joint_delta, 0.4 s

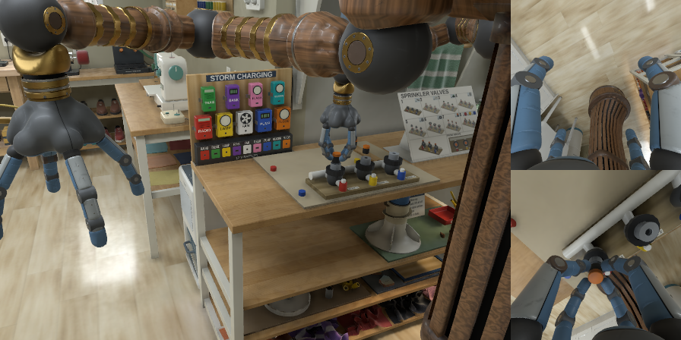R joints 62 89 -111 127 76 -74 -100, 519 -268 142, 0 0 -100, -98 21 0, 35, tips 0 -27 179, 27 0 179, 0 27 179, -27 0 178. L joints -5 89 83 123 -93 -96 61, 376 624 326, -1 0 -100, 100 -1 -1, 195, tips 0 110 179, 110 0 179, 0 -110 179, -110 0 179. Torso joints 371. Camera -231 768 639, 68 -60 -41, -66 -75 0

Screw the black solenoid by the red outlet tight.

R489527487500513526257486t500506500i492500500m500492500r507500500 L500501498500498499500500 T499
